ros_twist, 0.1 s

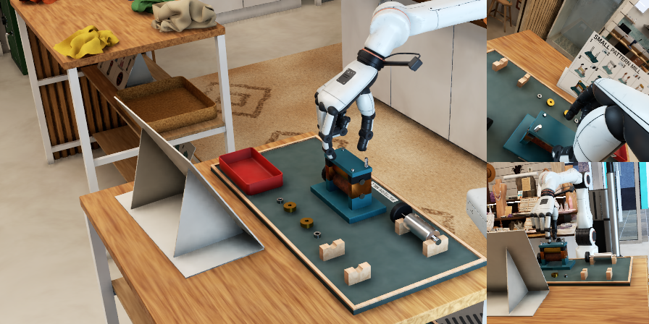R 569 116 155, 0 1 -100, 95 30 0, 36, tips 21 27 177, 22 106 178, 9 62 105, -14 57 93, -30 56 84. Camera 970 1722 994, -9 -88 -46, -99 14 -8

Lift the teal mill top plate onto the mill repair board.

twist: {linear: {x: -0.001, y: 0.003, z: -0.066}, angular: {x: 0.00, y: 0.00, z: 0.00}}
gripper: {position: 0.031}
thumb: {thumb_x: 0.000, thumb_y: 0.024, thumb_z: 0.000}
index: {index_x: -0.011, index_y: -0.033, index_z: 0.001}
middle: {middle_x: 0.000, middle_y: 0.000, middle_z: 0.000}
ring: {ring_x: 0.000, ring_y: 0.000, ring_z: 0.000}
little: {little_x: 0.000, little_y: 0.000, little_z: 0.000}
